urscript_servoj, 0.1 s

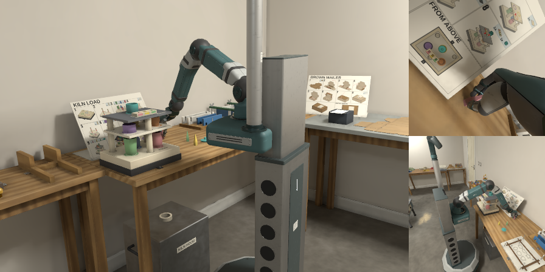R joints 17 55 92 -15 -15, 705 -196 834, 15 -21 -97, 98 -10 17, 9, tips 15 34 124, 22 58 126, 4 58 125. Torso joints 650. Base. Camera -619 1259 1326, 56 -79 -25, -82 -57 -3
servoj([0.3034, 0.9656, 1.6002, -0.2649, -0.2547])
rq_move(232)
set_thumb([0.015, 0.034, 0.124])
set_index([0.022, 0.058, 0.126])
set_middle([0.004, 0.058, 0.125])
set_torso([0.650])
set_base([0.000, 0.000, 0.0000])

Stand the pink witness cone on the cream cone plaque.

servoj([0.3029, 0.8995, 1.6300, -0.2296, -0.2545])
rq_move(255)
set_thumb([0.015, 0.039, 0.123])
set_index([0.021, 0.055, 0.125])
set_middle([0.004, 0.056, 0.125])
